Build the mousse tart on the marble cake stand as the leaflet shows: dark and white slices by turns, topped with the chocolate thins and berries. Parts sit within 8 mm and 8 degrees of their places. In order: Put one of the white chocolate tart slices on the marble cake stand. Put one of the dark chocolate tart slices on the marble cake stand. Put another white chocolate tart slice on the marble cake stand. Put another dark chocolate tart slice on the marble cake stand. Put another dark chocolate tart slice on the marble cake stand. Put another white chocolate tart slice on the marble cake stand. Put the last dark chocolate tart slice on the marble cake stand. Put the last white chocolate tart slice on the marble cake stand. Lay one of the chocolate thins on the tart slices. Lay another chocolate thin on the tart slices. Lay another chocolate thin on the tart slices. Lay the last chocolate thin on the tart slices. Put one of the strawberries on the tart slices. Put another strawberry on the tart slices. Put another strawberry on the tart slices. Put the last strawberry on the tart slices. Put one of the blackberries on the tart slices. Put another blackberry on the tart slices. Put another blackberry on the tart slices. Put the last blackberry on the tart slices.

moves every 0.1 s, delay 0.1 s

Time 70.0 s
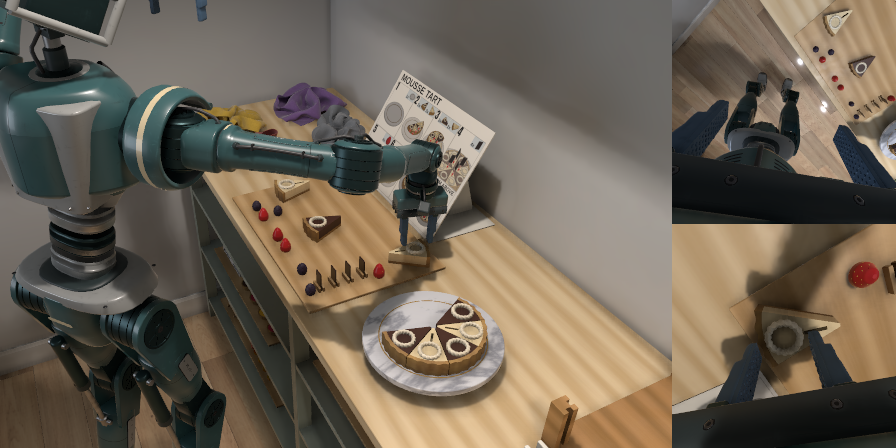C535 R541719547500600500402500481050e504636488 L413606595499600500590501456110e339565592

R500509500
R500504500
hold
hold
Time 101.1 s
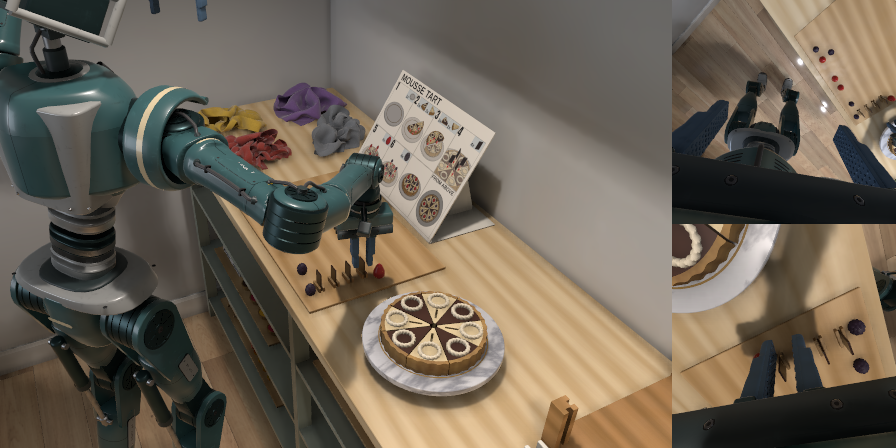C535 R507708517500600499403500475018e482635449 L413606595499600500590501456110e340565591

R487515527501489501500
R494515514501495501500
R498510504
hold
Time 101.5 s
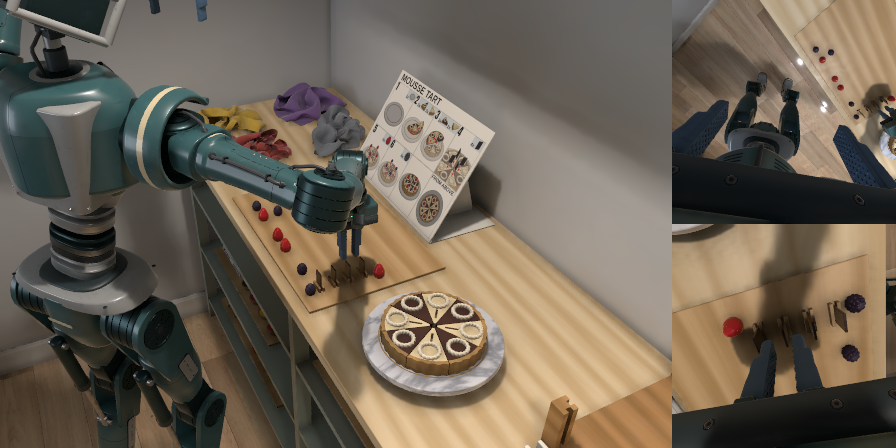C535 R502714529500600500409500460018e491634460 L413606595499600500590501456110e340565591

hold
hold
R499505501500498500500
R499511501500497500500
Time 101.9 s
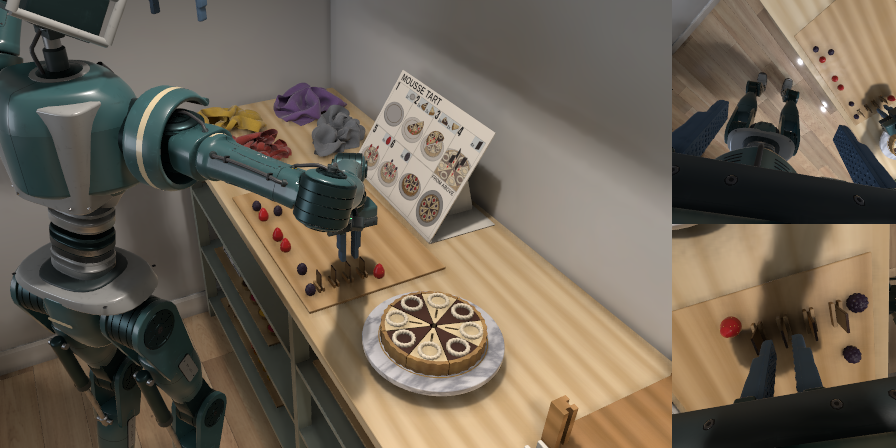C535 R501715529500600500409500460018e491634460 L413606595499600500590501456110e340565591

R499516500
R500516500500499499500
R500512500
R500507500500500500500
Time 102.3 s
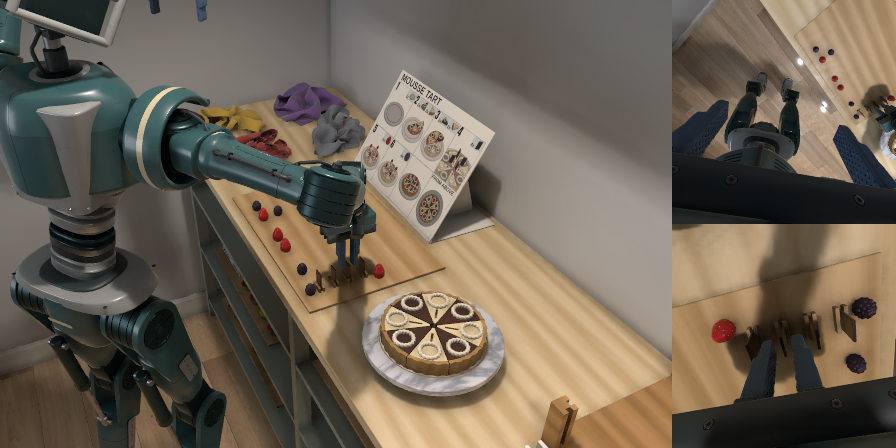C535 R501720530500600500410500457018e493634462 L413606595499600500590501456110e340565591

R500504500
hold
R500500500
R500499500500500500495
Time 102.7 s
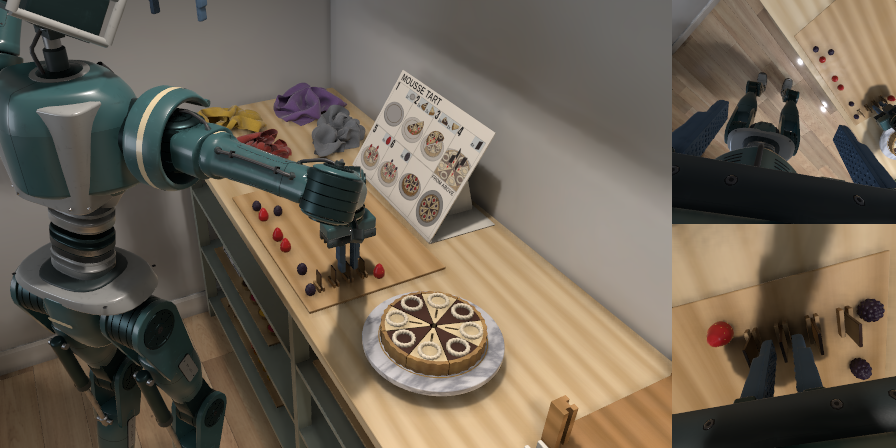C535 R501723530500600500410500457018e494634463 L413606595499600500590501456110e340565591

hold
R500500500
R500500500500500500496
hold
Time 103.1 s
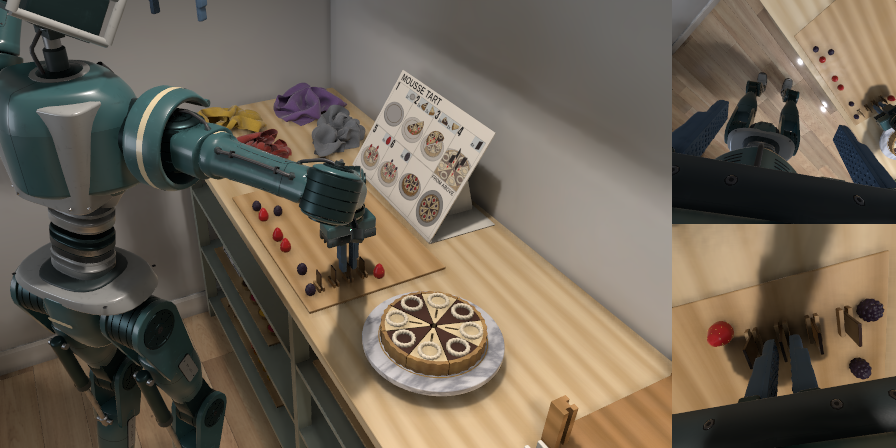C535 R501722530500600500410500457013e494634463 L413606595499600500590501456110e340565591

R500500500500500500497
hold
R500500500500500500497
hold
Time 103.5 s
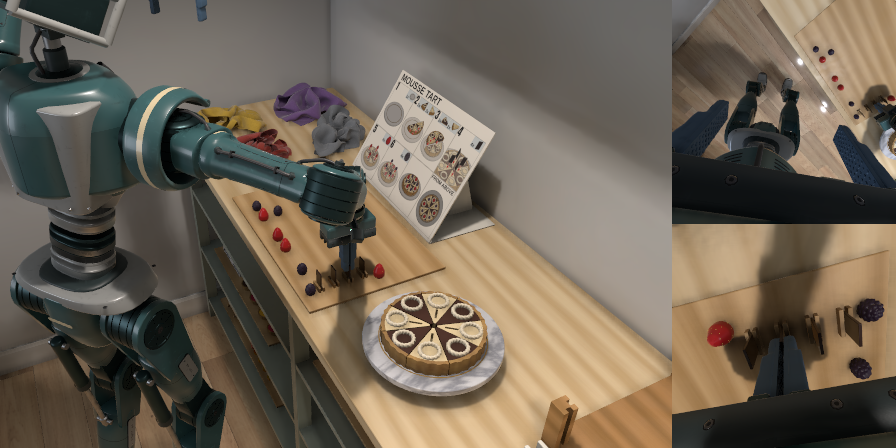C535 R501722530500600500410500457002e494634463 L413606595499600500590501456110e340565591

hold
R500500500500500500505
hold
hold
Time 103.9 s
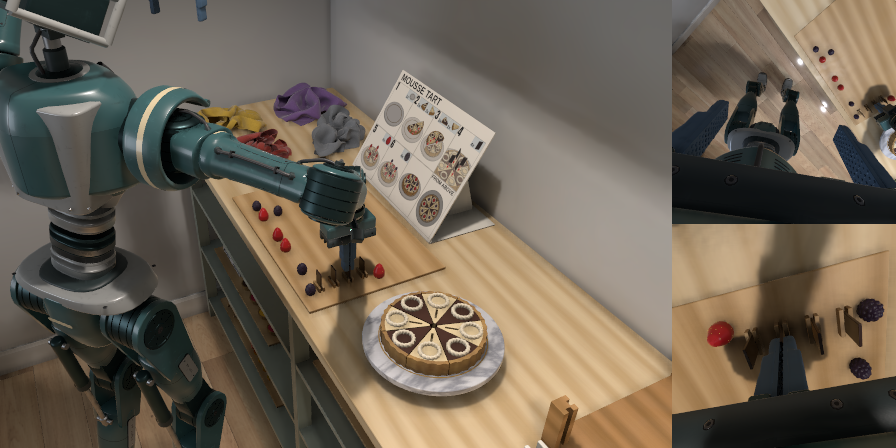C535 R501722530500600500410500457002e494634463 L413606595499600500590501456110e340565591

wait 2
R500492499
R502482498500501500500
R508472492500504500500
R515467485500507500500e484503478
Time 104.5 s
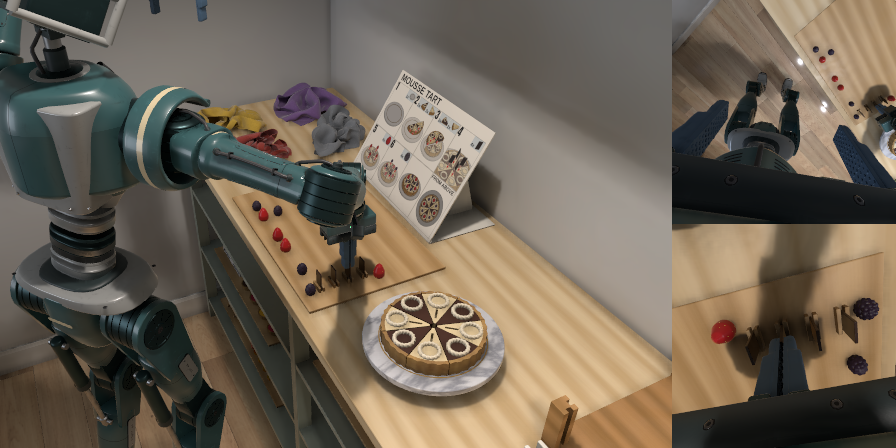C535 R501719529500600500410500457002e492633462 L413606595499600500590501456110e340565591

R524470476500511500500e481505475
R532476469500514500500e481503477
R536482464500516500500e483504482
R537486463500517500500e486503486
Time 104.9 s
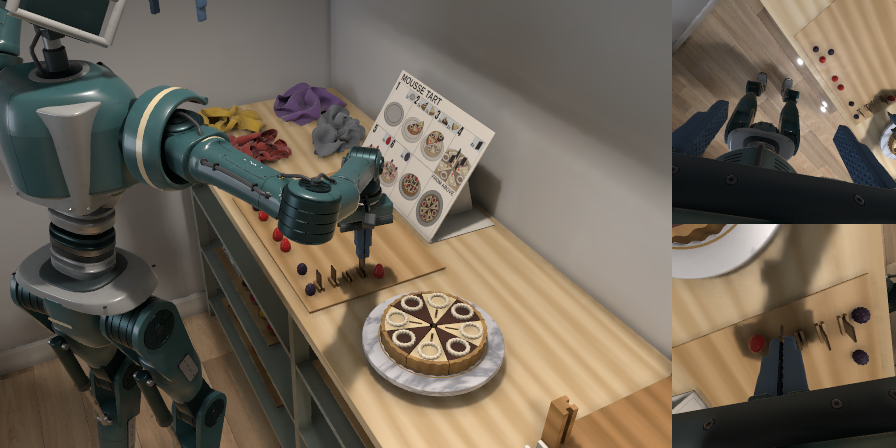C535 R511707520500600500404500471002e485635452 L413606595499600500590501456110e340565591

R538489462500517500500e488502488
R538491462499517500500e493500493
R538493463499517500500e496500496
R538495463500517499500e500501500
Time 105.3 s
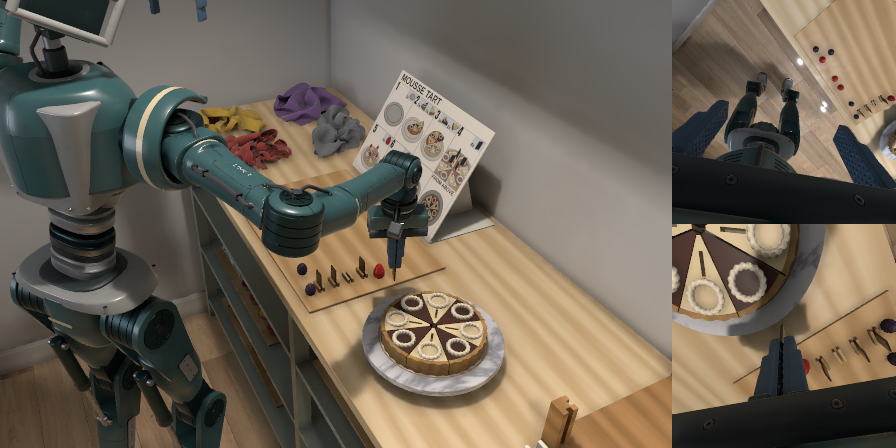C535 R526702504500600500400500495002e479635447 L413606595499600500590501456110e340565591

R535498466500516499500e502501502
R530502471500514499500e503501503
R521507480499509499500e504501504
R511511489499505499500
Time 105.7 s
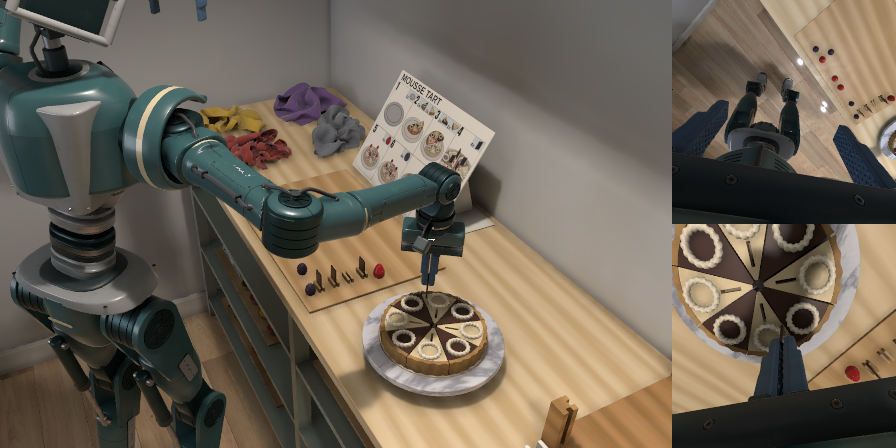C535 R540701490500600500402500518002e480636447 L413605595499600500590501456110e339565591

R504508497
R501503499500500500500
hold
R500500500
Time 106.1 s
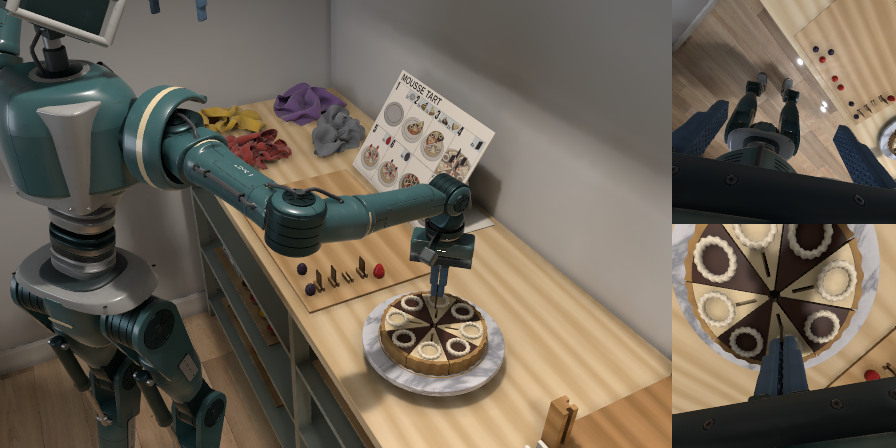C535 R543704487500600500403500523002e480636448 L413606595499600500590501456110e340565592

hold
R501502498
R501504495
R501506495
R500506497
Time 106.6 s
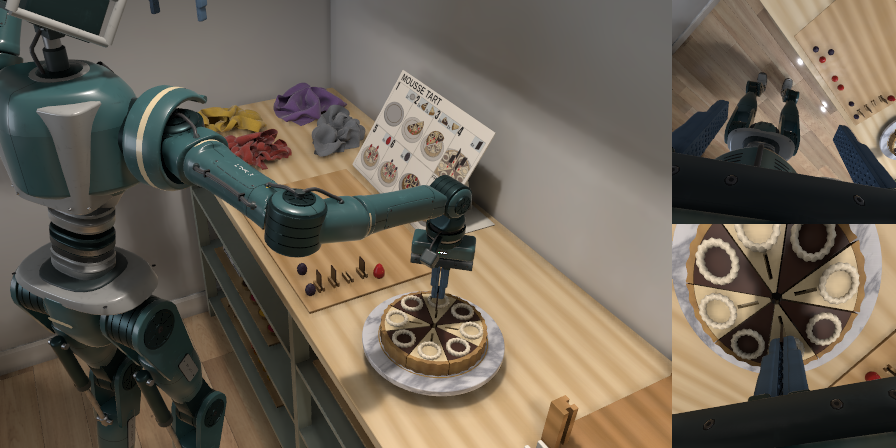C535 R544705486500600500403500522002e480636448 L413606595499600500590501456110e340565591

R499505498
R499505498
R500504498
R501504499
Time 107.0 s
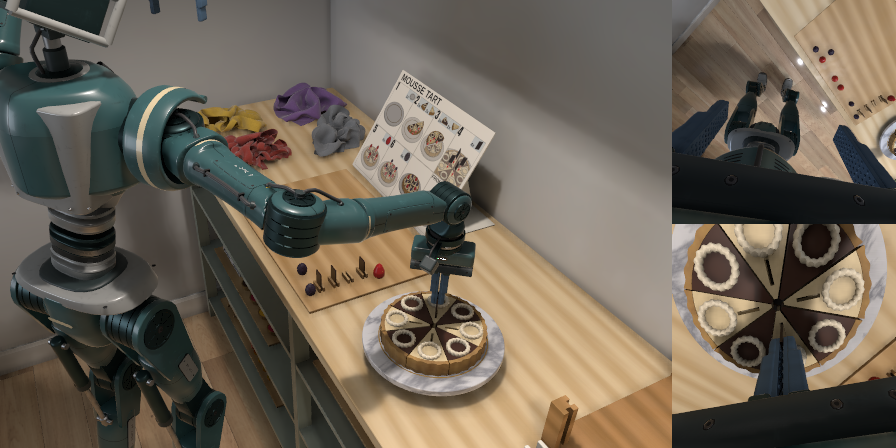C535 R543707485500600500403500522002e480636447 L413606595499600500590501456110e340565591

hold
hold
hold
R500494500
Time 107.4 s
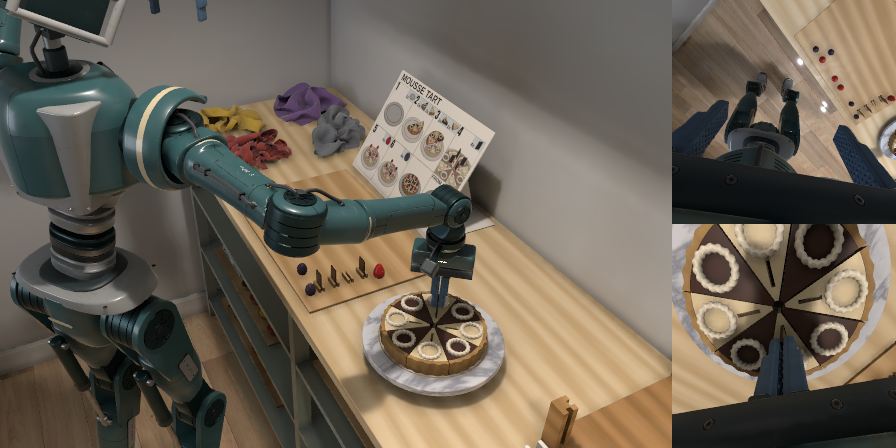C535 R544708484500600500403500522002e480636448 L413606595499600500590501456110e340565591

R500488501
R500484503
R500485505
R500495505
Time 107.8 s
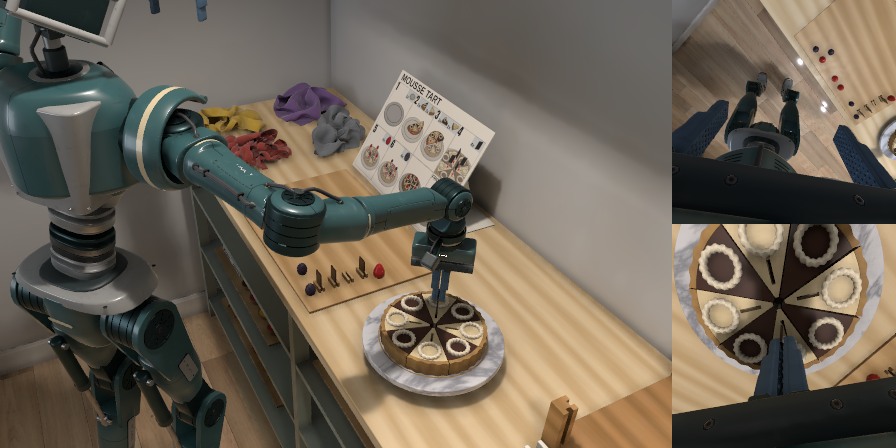C535 R544704485500600500403500522002e480635447 L413606595499600500590501456110e340565591

R500505504
R500507501
hold
R500500500
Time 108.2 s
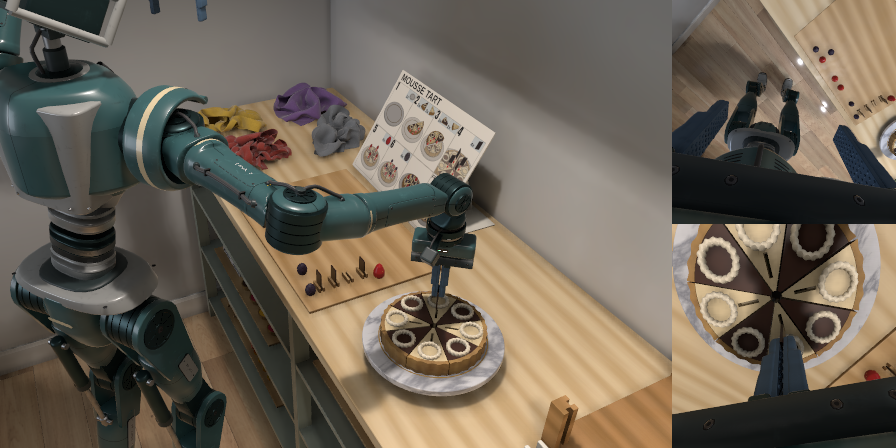C535 R544704486500600500403500522002e481635448 L413606595499600500590501456110e340565591

hold
R500501500
R500503498500501500500e500504500
R500505497
R499505496
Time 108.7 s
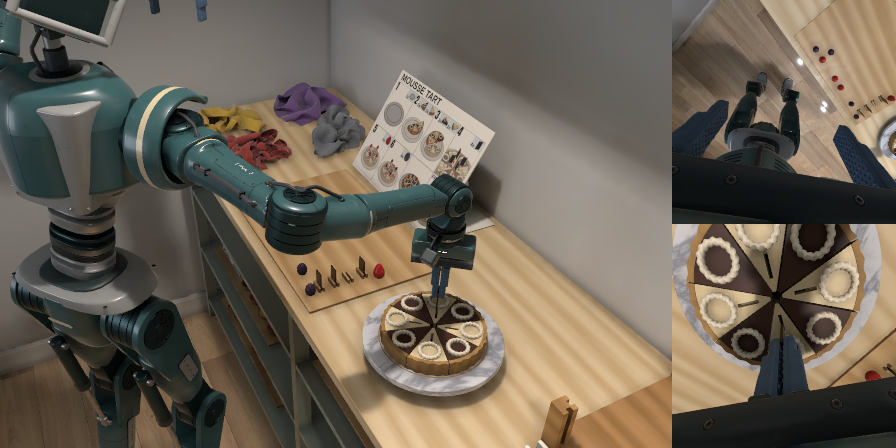C535 R544704486500600500403500523002e481636448 L413606595499600500590501456110e340565591

R499505497
R499505498
R500505498
R500505498
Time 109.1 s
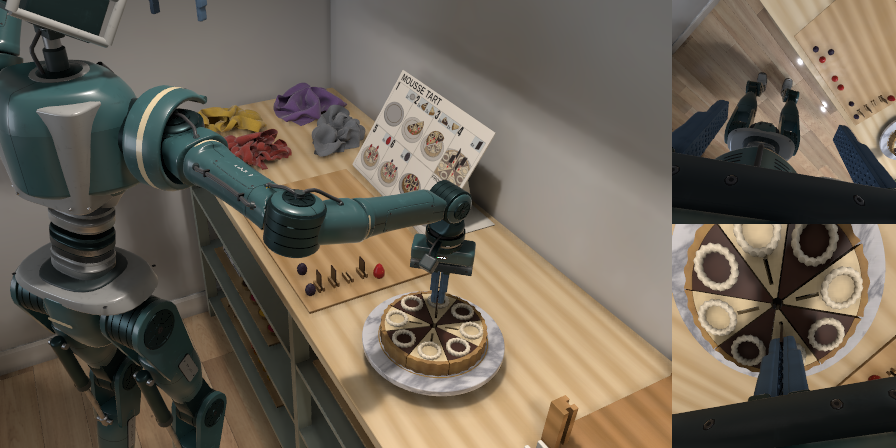C535 R543707485500600500403500523002e480636448 L413606595499600500590501456110e340565591

R501504499
R501502500
hold
hold
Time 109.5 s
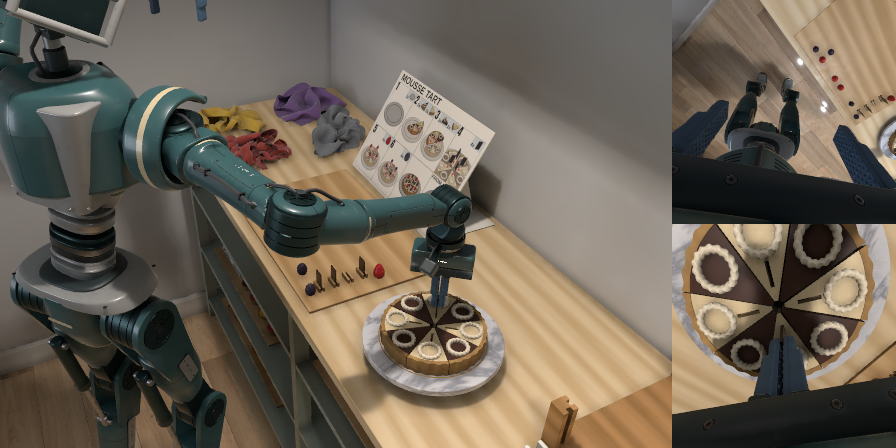C535 R544708484500600500403500523002e480636448 L413606595499600500590501456110e340565591

R499503500
R499505500
R499506500
R500505500
hold
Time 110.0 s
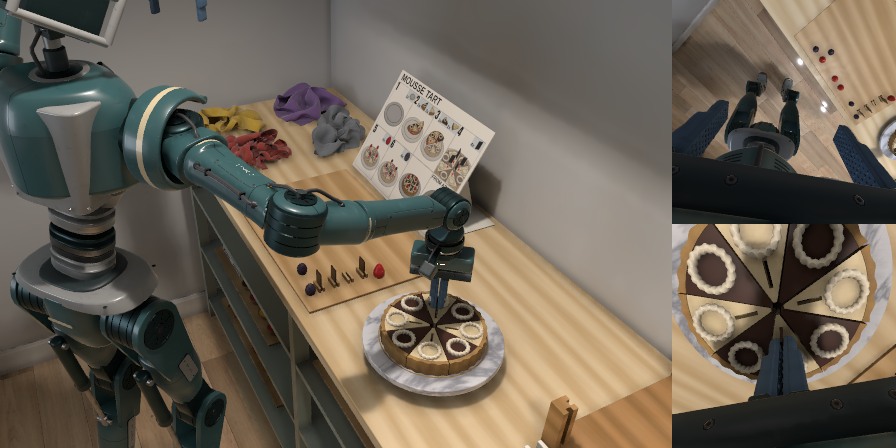C535 R543710484500600500403500523002e481636448 L413606595499600500590501456110e340565591

hold
hold
R500500500500500500514
hold
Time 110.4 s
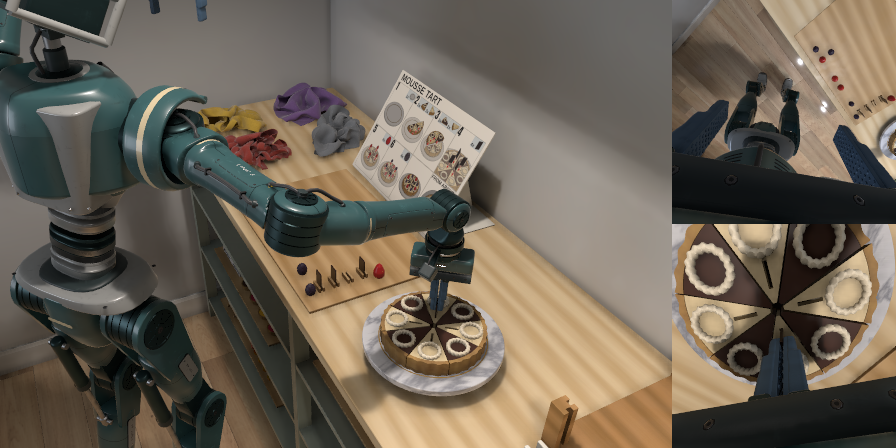C535 R543710484500600500403500523002e481636448 L413606595499600500590501456110e340565591

hold
hold
hold
hold
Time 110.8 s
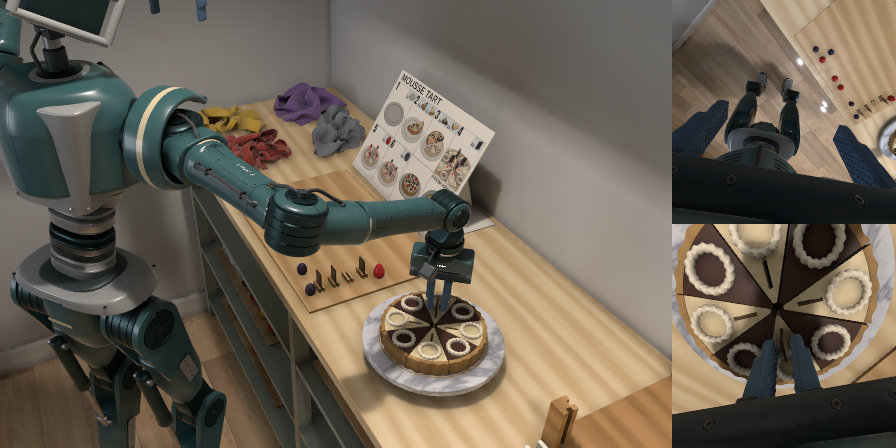C535 R543711484500600500403500523016e481636448 L413606595499600500590501456110e340565591

R499492501
R498485504500499500503
R492482511500495500500
R485484521500492500500e498501498
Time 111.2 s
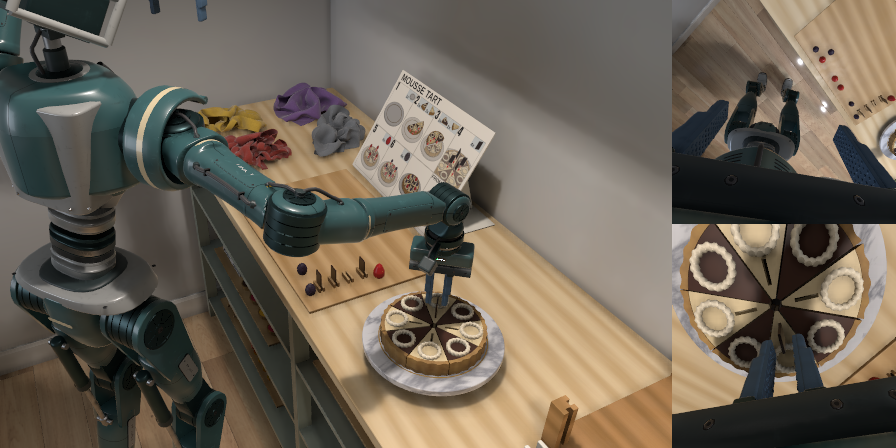C535 R543706486500600500402500522019e480636448 L413606595499600500590501456110e340565591

R478490531500488500500e500502500
R473496539500485500500e502501502
R470501541500483500500e506499506
R470503542500483501500e510498510
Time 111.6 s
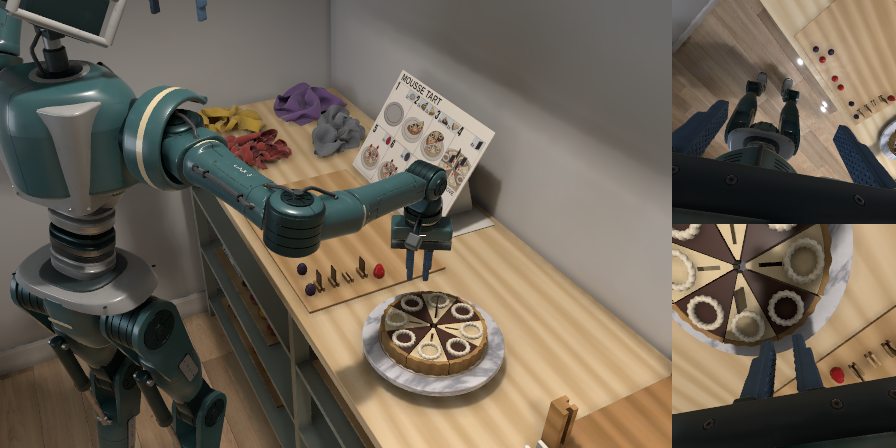C535 R533703499501600500400501504019e480636447 L413605595499600500590501456110e340565591

R469505543500483501500e512497512
R470507542500484501500e514498515
R470509542500484500500e515499517
R471512541501484500500
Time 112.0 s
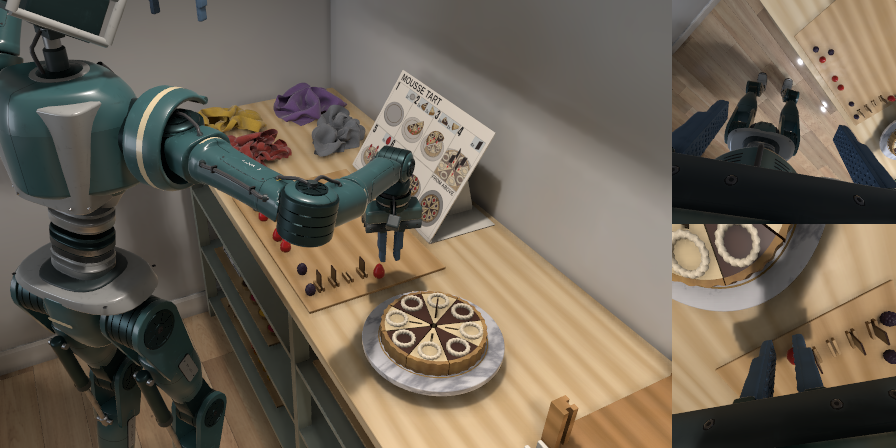C535 R521705517500600499402500479019e485635452 L413606595499600500590501456110e340565591

R472515539501485500500
R476518533500487501500
R485519521500491501500
R493517511500495500500
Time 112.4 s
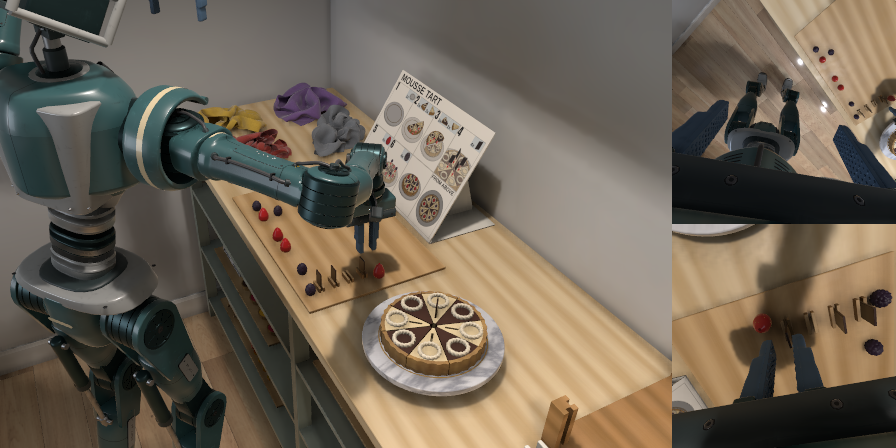C535 R510712532500600499409500460019e493634462 L413606595499600500590501456110e340565591

R497510503
hold
R500500500
hold
R501501500
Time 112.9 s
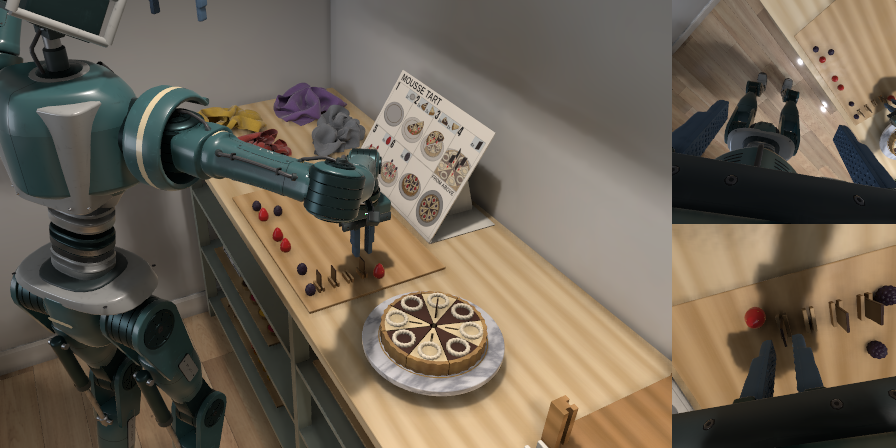C535 R509715534500600499410500457019e495634466 L413606595499600500590501456110e340565591

R501505499
R500511499
R500515499500499500500
R500515499
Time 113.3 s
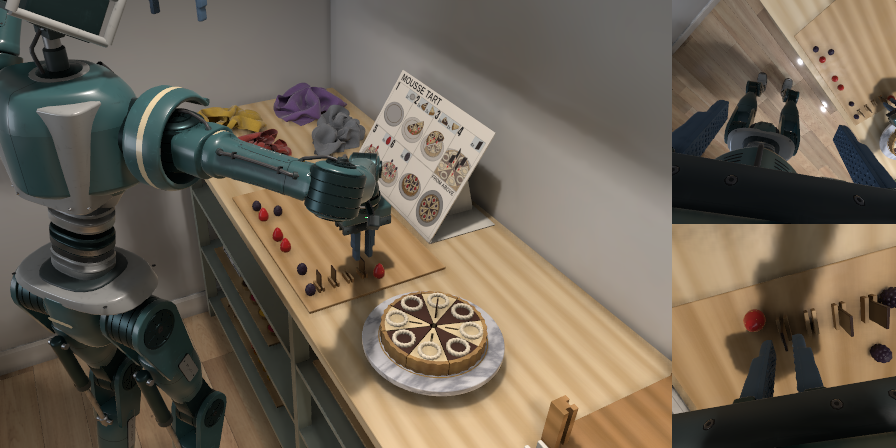C535 R509718534500600499410500457019e495634466 L413606595499600500590501456110e340565591

R500511500
R500507500
R500504500
hold
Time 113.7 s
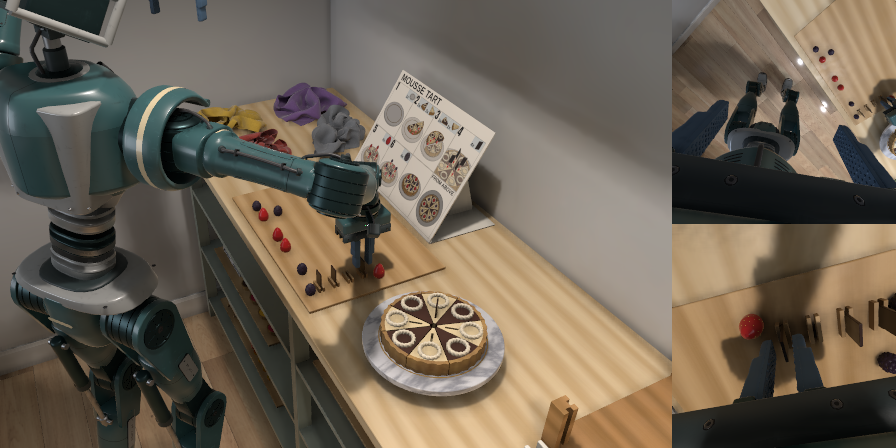C535 R509722534500600500410500457019e496634468 L413606595499600500590501456110e340565591

hold
R500499500500500500495
hold
hold
R500500500500500500496
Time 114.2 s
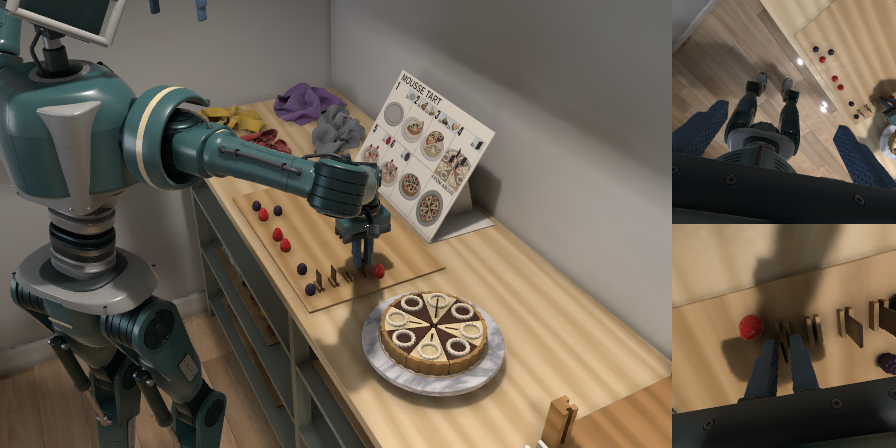C535 R509723534500600500410500457014e496634468 L413606595499600500590501456110e340565591

hold
R500500500500500500497
hold
R500500500500500500497
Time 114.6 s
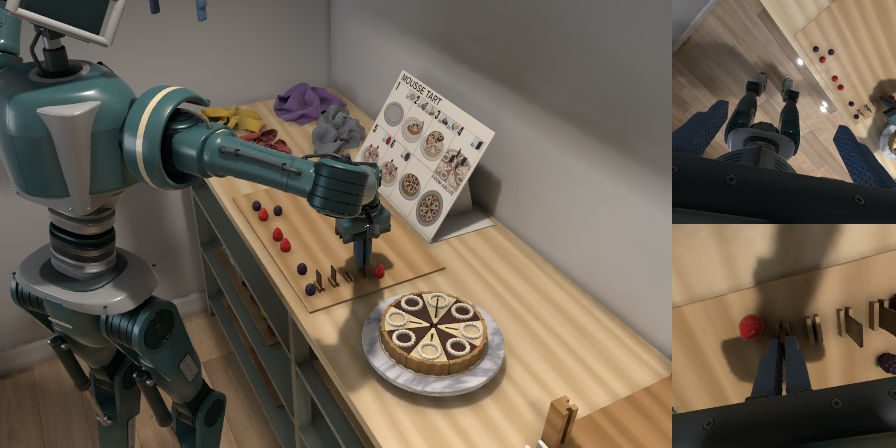C535 R509722534500600500410500457004e496634468 L413606595499600500590501456110e340565591

hold
hold
hold
R500492500
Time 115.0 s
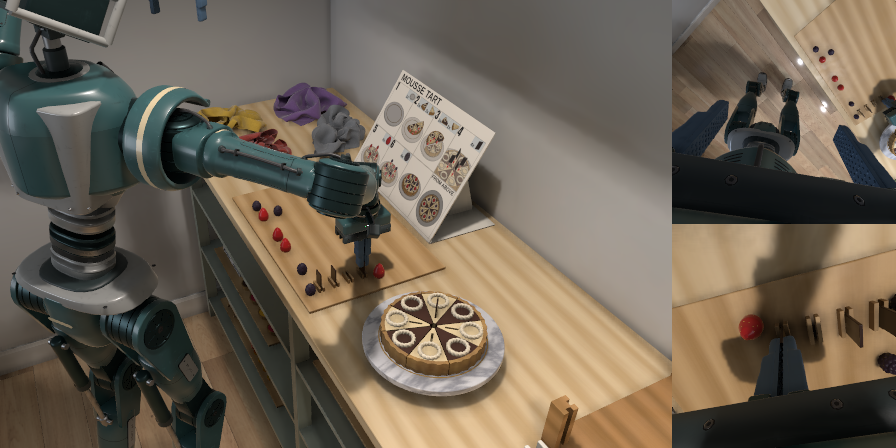C535 R509722534500600500410500457002e496634468 L413606595499600500590501456110e340565591

R501482498500501500505
R505472490500503500500
R510468480500506500500e483503473
R516470469500510500500
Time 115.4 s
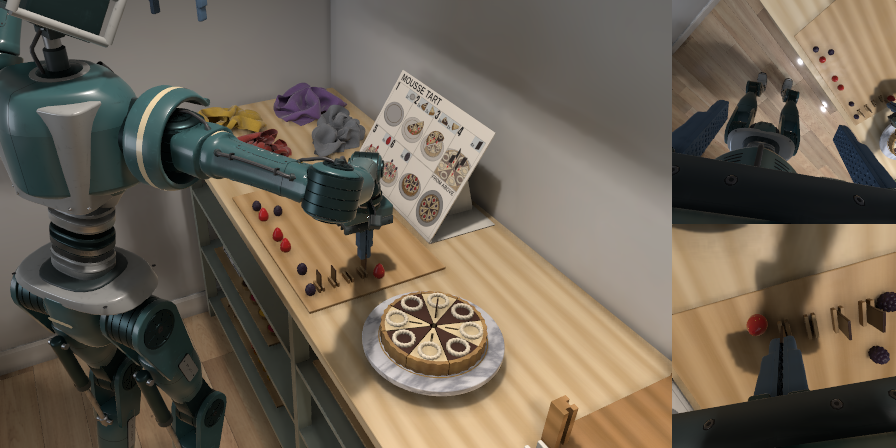C535 R511714531500600500409500459002e494633464 L413606595499600500590501456110e340565591

R519477461500512501500
R522482455500514500500
R523486453500514500500
R523489452499514500500e477504477
